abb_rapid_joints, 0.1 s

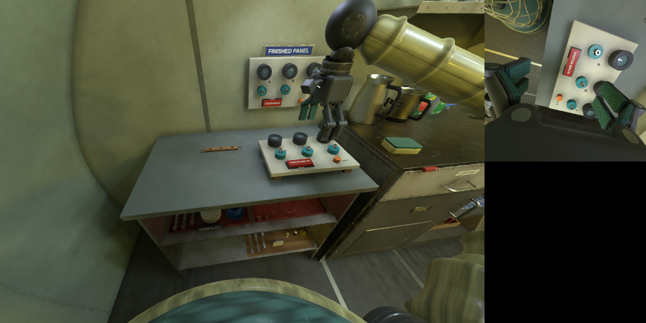R joints 120 64 95 121 -61 -109 -27, 526 -285 204, 0 0 -100, 100 0 0, 112. Torso joints 398. Base. Head -8 40. Camera 135 -12 436, 76 -11 -64, -14 -99 0
MoveAbsJ [119.7,63.5,95.2,121.4,-60.9,-109.2,-26.7], vmax, fine, tool0;
g_MoveTo 112.0;
Set_torso [398.1];
Set_base [0.0,0.0,0.0];
Set_head [-7.9,40.1];

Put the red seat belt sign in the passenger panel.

MoveAbsJ [124.0,63.5,95.7,120.9,-56.5,-111.9,-25.5], vmax, fine, tool0;
